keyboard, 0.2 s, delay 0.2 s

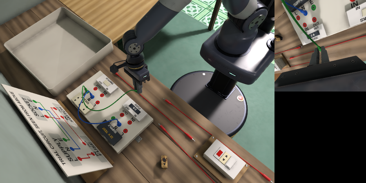R -38 745 451, 3 97 -26, -60 22 77, 9. Camera 853, -5 86 51, 100 6 0

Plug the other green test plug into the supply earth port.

> a19 r3 s4 k4 q4 j6 x9
